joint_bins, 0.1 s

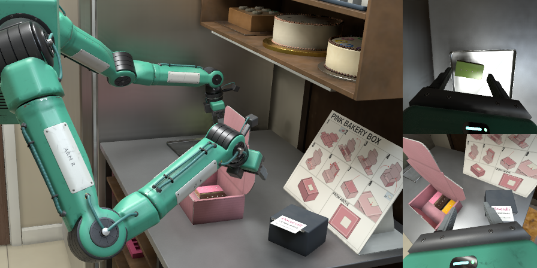R joints 21 30 -25 108 50 -62 -16, 628 -142 201, 53 56 -64, 74 -67 2, 66. L joints 49 34 -24 37 43 -72 -15, 734 574 66, 20 1 -98, 0 -100 -1, 87. Torso joints 835. Base. Camera 175 -1440 794, 22 91 -34, 97 -22 5

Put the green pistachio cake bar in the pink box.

128 128 128 128 128 128 128 153 129 125 128 120 128 133 125 201 128 128 128 128
